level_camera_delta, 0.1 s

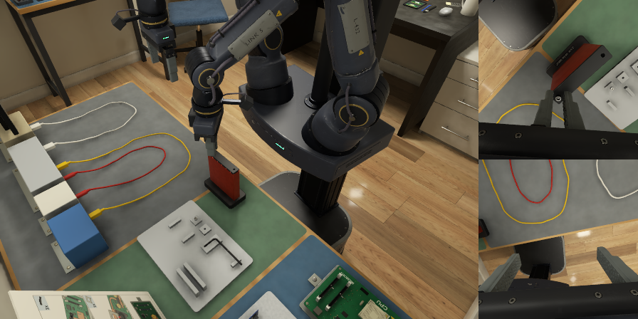R -211 462 793, 0 100 0, -57 0 82, 110. L -72 563 576, 1 100 0, -15 0 -99, 14. Base. Camera 699, -1 72 69, 100 1 0

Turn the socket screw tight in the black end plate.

R500500500500500500500 L500501500500501500486 B500500500
